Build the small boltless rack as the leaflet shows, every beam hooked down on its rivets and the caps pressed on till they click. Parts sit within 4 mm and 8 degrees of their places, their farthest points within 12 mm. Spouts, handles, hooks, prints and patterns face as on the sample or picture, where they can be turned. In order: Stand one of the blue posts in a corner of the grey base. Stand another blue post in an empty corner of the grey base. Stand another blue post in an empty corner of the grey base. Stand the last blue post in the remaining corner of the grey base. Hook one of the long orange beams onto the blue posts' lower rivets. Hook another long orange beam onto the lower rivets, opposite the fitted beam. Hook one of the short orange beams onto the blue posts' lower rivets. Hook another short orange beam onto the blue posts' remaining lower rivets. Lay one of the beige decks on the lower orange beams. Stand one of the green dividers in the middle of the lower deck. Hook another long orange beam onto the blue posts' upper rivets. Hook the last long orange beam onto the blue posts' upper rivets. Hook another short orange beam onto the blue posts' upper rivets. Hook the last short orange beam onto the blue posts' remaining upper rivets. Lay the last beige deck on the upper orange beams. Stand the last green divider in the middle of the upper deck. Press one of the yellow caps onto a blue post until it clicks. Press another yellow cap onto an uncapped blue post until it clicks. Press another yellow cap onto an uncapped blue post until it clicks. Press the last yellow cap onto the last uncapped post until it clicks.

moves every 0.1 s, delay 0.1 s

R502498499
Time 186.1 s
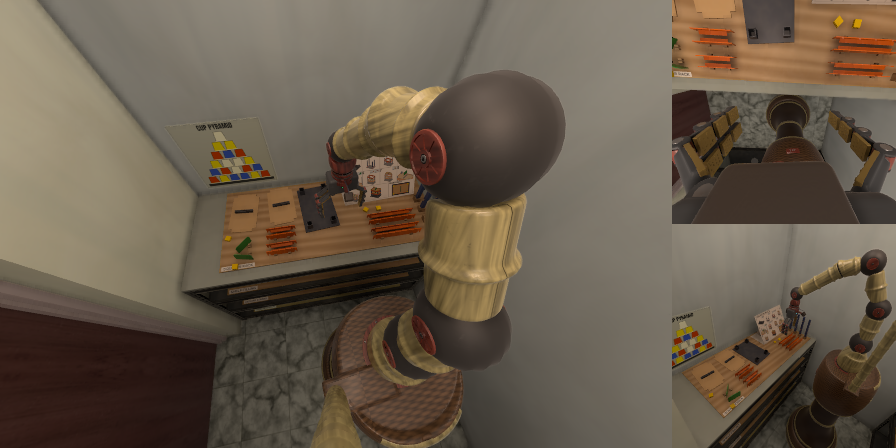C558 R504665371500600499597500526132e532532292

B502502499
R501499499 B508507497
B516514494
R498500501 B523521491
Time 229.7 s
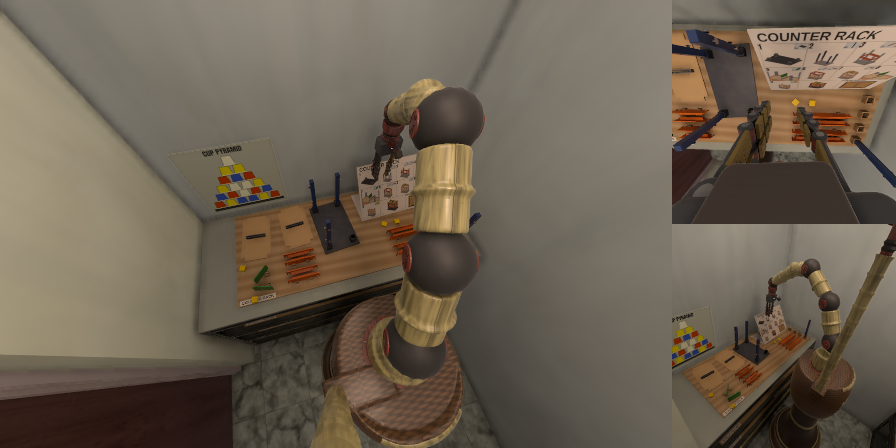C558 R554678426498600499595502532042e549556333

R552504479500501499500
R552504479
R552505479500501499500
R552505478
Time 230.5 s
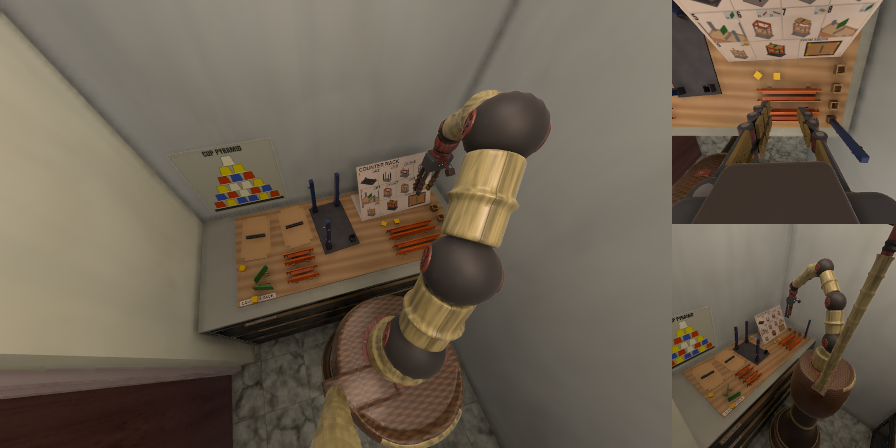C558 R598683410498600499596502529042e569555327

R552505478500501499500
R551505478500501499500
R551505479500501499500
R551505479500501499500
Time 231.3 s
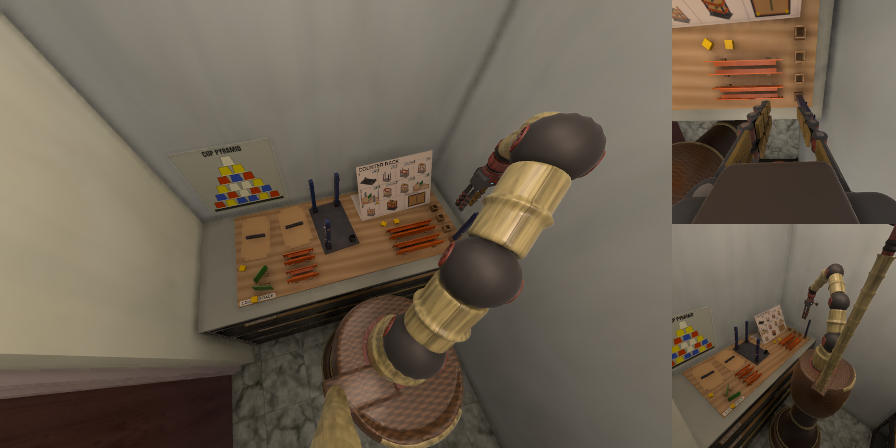C558 R638688394498600500596502527042e587561323

R527502488500501499500
R516500492
R507499496
Re504500504
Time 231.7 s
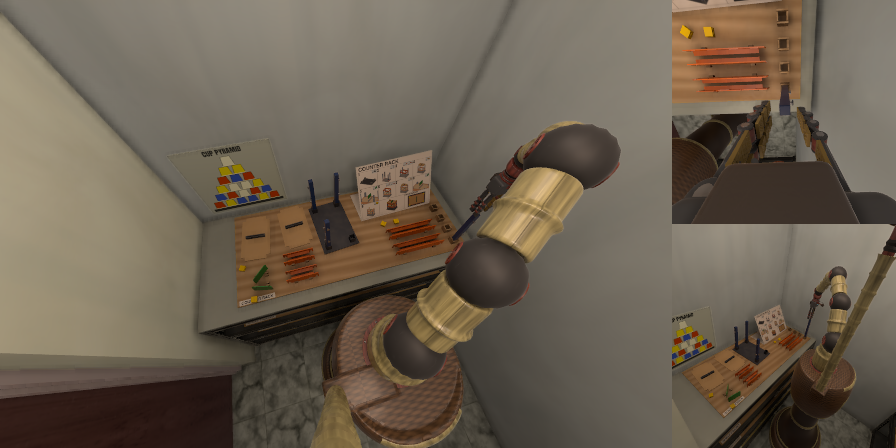C558 R651690389499600500597501526042e593564322

hold
hold
R499498498
hold
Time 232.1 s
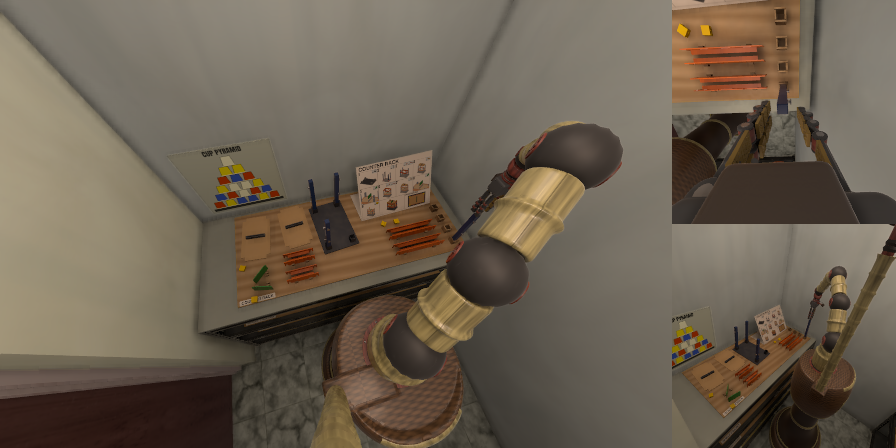C558 R651690389499600500597501526042e594563322

hold
hold
R498498499
R497498499
hold
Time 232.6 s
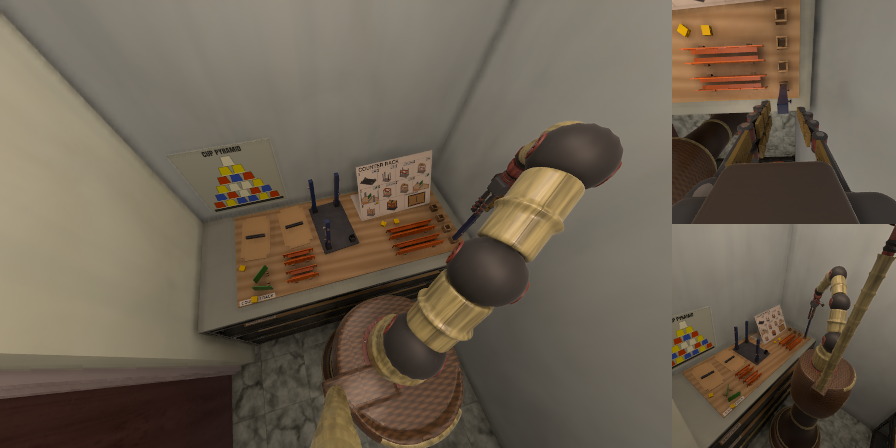C558 R651690389499600500597501526042e594563322

hold
hold
R498503498
R498509498
R498517498
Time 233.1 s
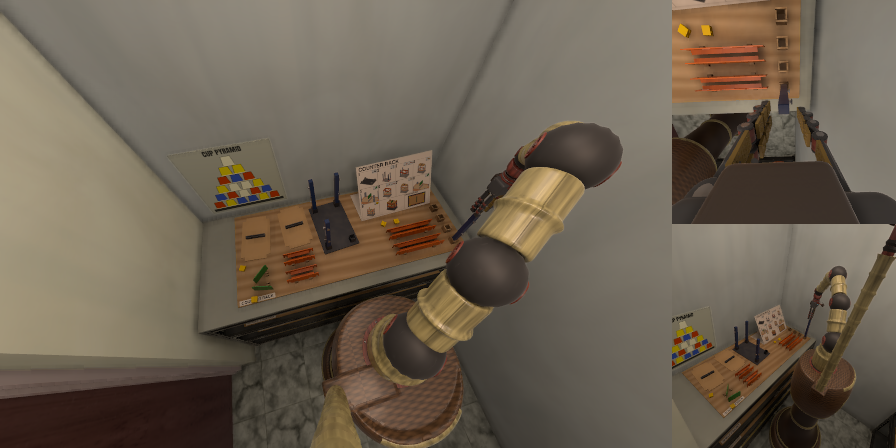C558 R651691389499600500597501526042e594563322

R499520499500500500460
R499518499500500500460
R499511499501500499460
R499504498
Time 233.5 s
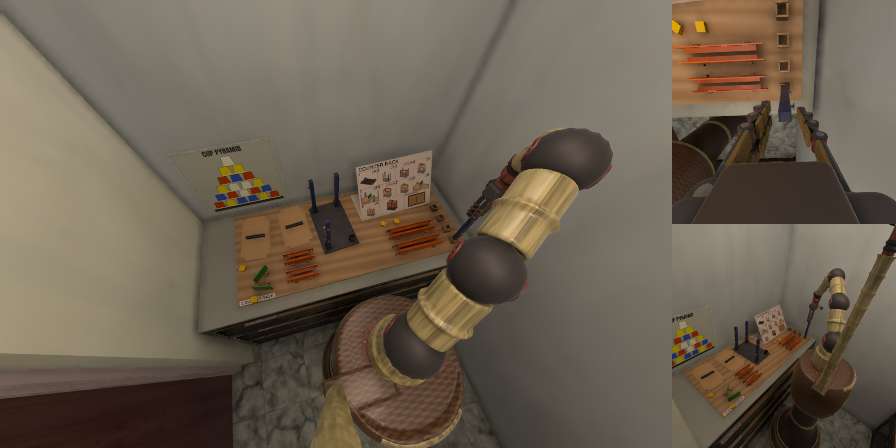C558 R650699389499600499597501526042e596567324

hold
hold
R499498499500500500464
hold
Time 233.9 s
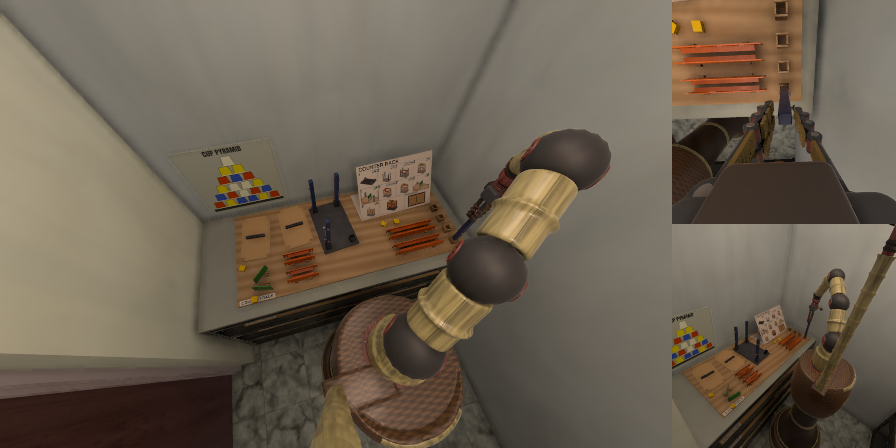C558 R650700389500600500597500526024e596568325

hold
hold
R499493498
R499485499
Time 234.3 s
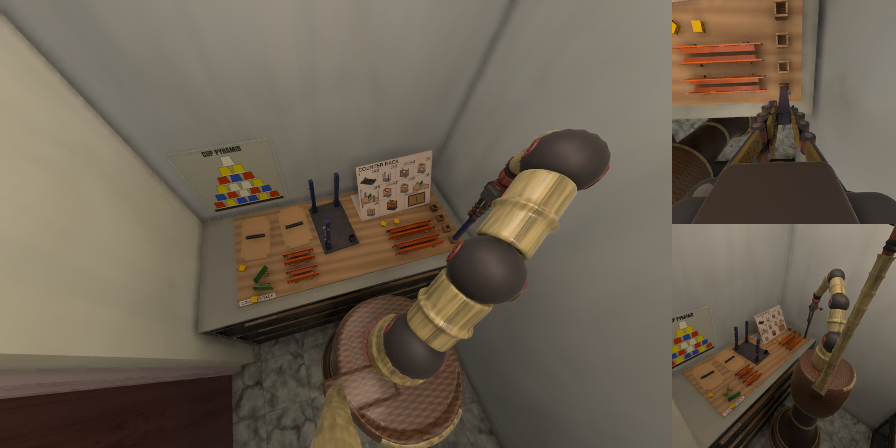C558 R650700389500600500597500526019e596568325

R499473499
R495464499
R483461499
R469463499
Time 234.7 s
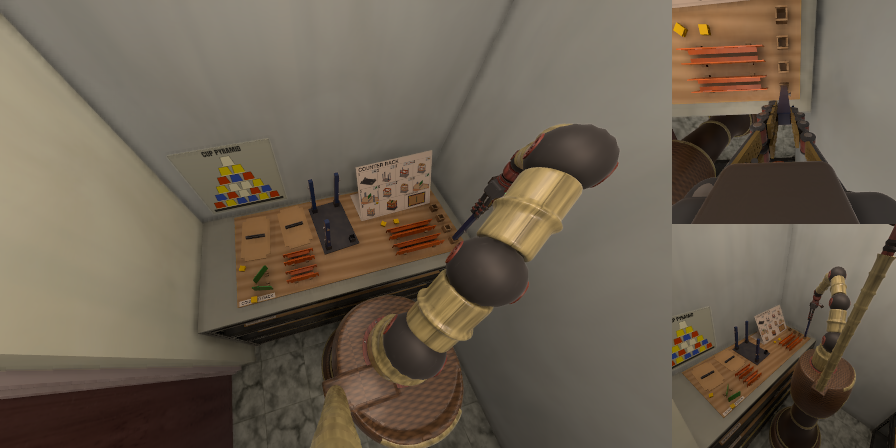C558 R649690389500600500597500526019e591560320

R456470499500499500500
R450476499
R448481499499499501500
R448484499
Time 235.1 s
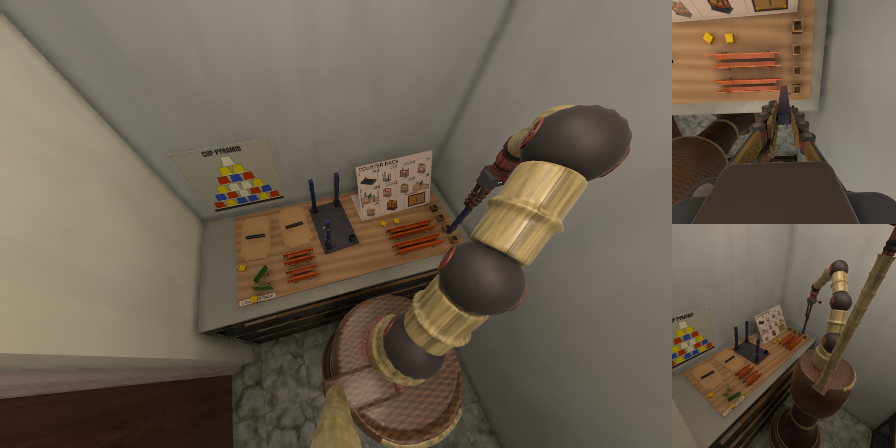C558 R634679389501600500596499526019e582552317

R447487499499499501500
R446489499500499501500
R445490499500499501500
R445490499500499501500
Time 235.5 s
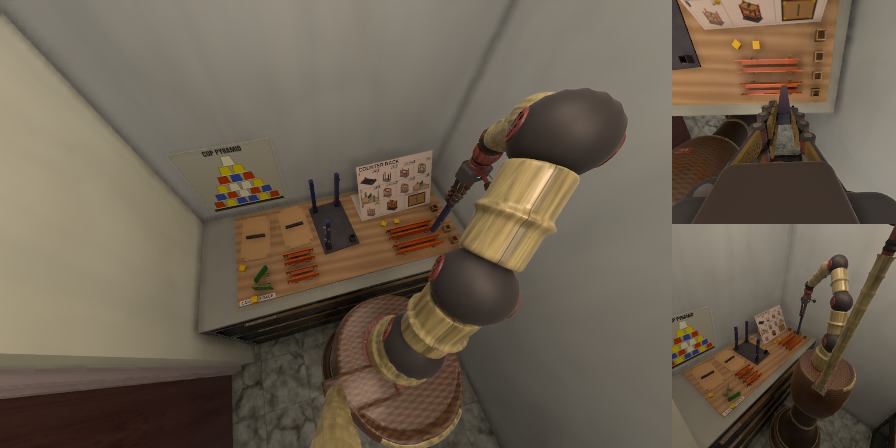C558 R612674389500600499596500528019e570546313

R445491499500499501500
R445492499500499501500
R445493499500499501500
R445494499500499501500
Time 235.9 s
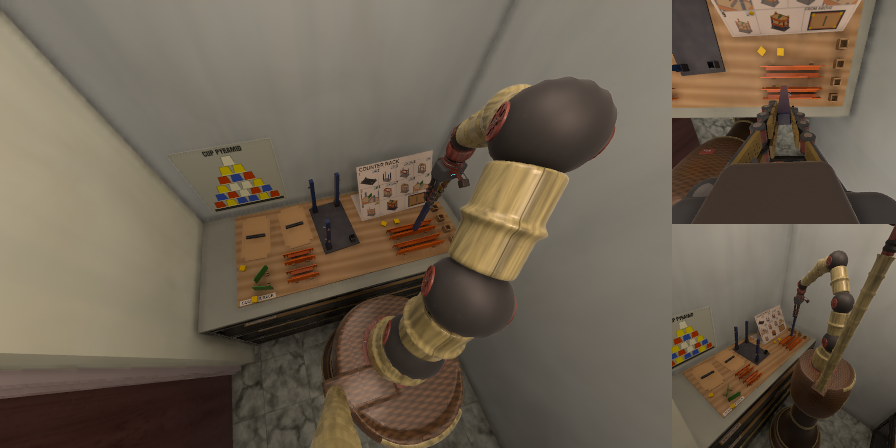C558 R587671390500600500596500529019e557540308

R444495499
R444495499500499501500
R444496499
R445498499500499502500
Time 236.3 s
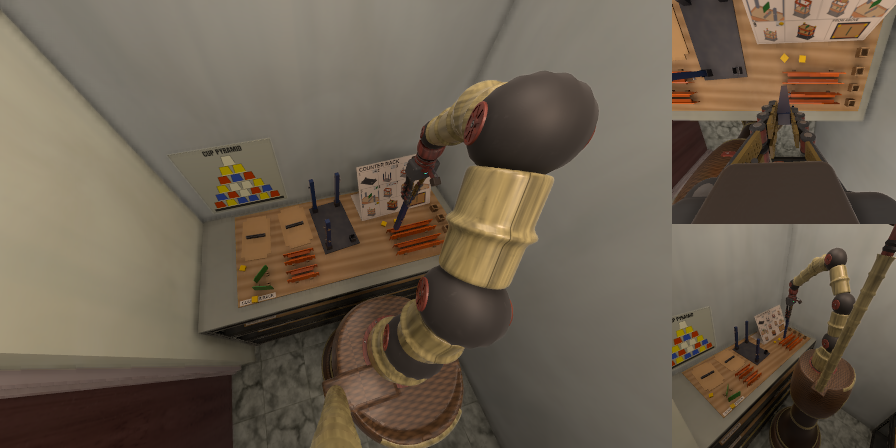C558 R567669390500600500595500530019e551538306

R445500499
R445502500500499501500
R445507500
R446511500500499501500
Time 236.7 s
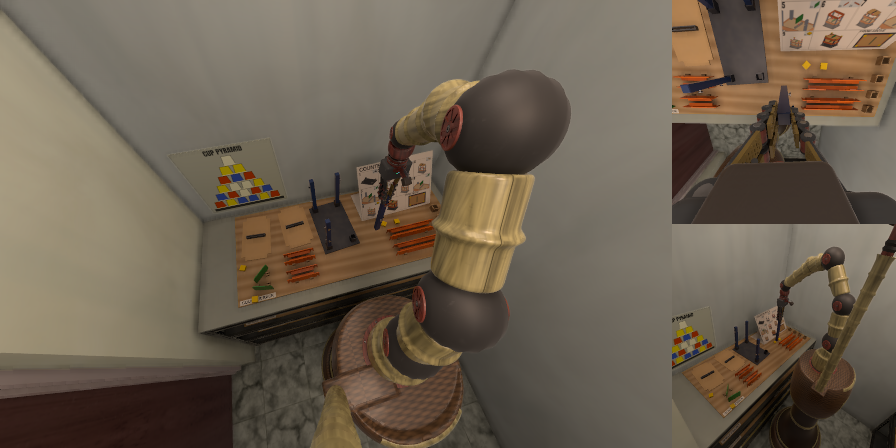C558 R545670390500600499595500532019e543538305

R452518499
R459524499500499501500
R473527499
R487525500
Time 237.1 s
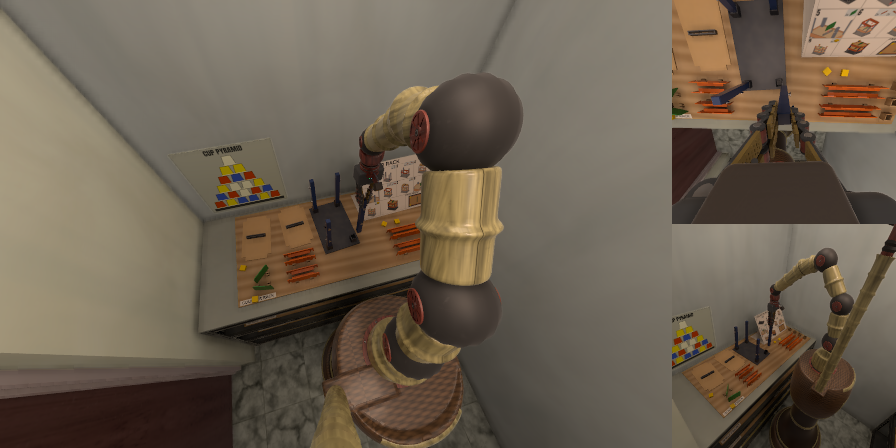C558 R525677389500600499594500533019e536540310

R497519500
R501513499500500501500
R502506499
R501501499
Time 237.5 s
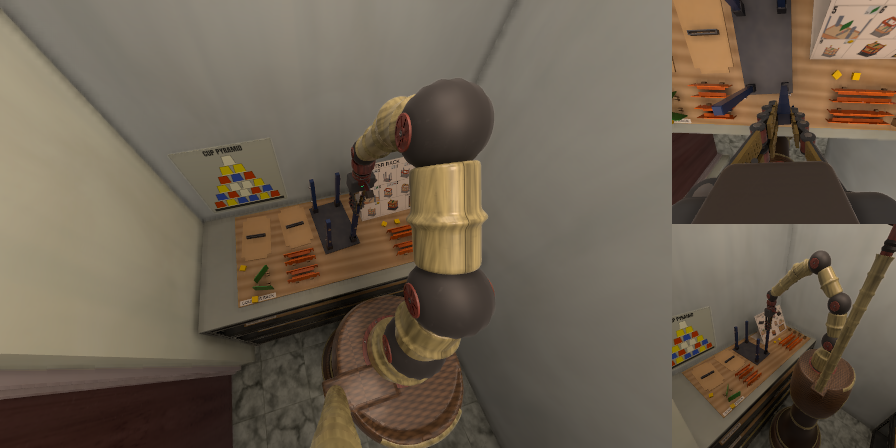C558 R521686389499600499594501533019e534544314

hold
hold
hold
hold
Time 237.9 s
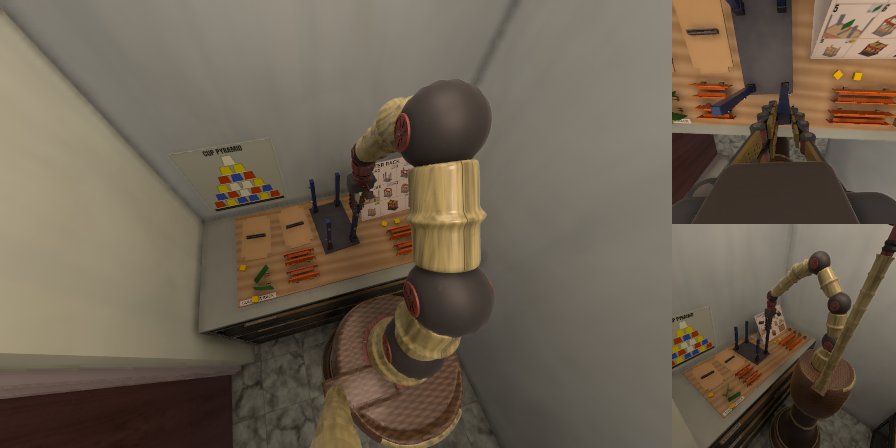C558 R521687390499600499594501533019e534544315

R502498499
R503499499
R503499499
hold
hold
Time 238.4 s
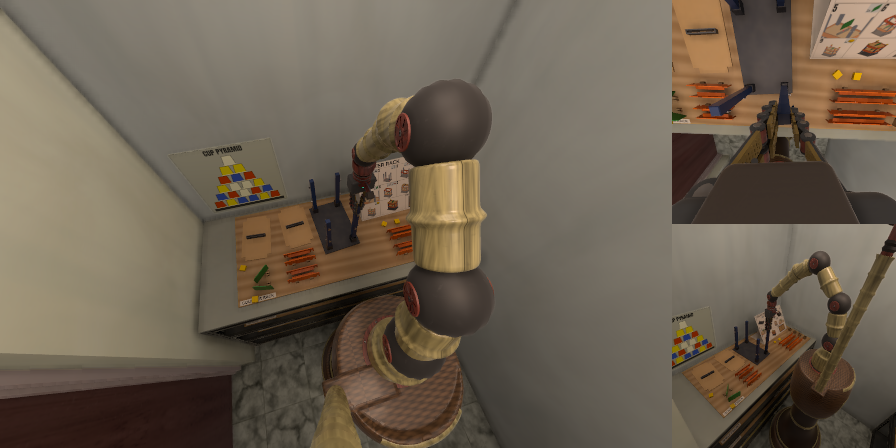C558 R522687390499600499594501533019e534544315

hold
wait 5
R501502499
R501506499501499500500
R501509499
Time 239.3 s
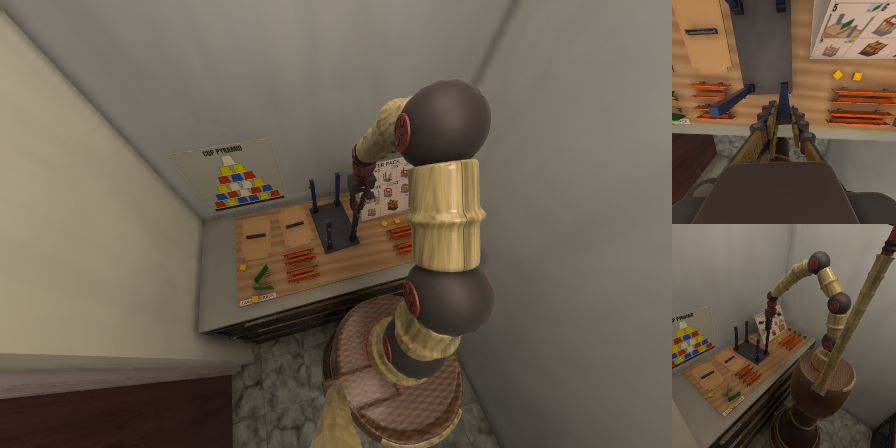C558 R522689390499600499594501533019e534545316

R501510499
R501514499
R501517499
R501516499
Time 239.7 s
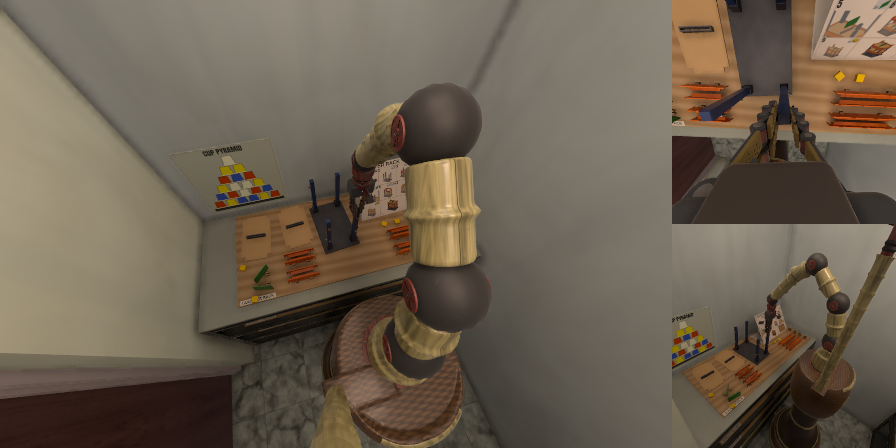C558 R522694390499600499594501534019e534547318

R501511499
R501505499
hold
hold
